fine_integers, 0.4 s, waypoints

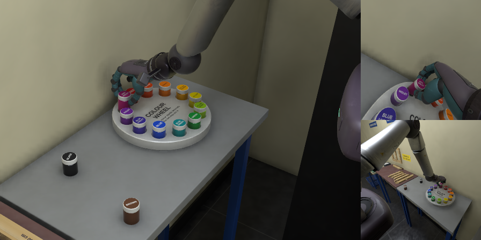R 685 -70 933, 29 -7 -95, 93 -23 30, 28, tips 15 25 124, 24 68 125, 6 68 125, -10 43 56, -22 41 51. Camera 165 907 1612, 29 -78 -56, -92 -38 5
68511,-7019,93318,22796,17787,2738,2840,1485,2478,12415,2358,6797,12517,647,6838,12501,-980,4251,5581,-2198,4145,5090

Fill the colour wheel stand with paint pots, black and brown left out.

68622,-7034,91636,23029,17818,2459,1353,1606,3799,12085,2267,6164,12401,640,6317,12352,-1072,4235,5579,-2164,4145,5092
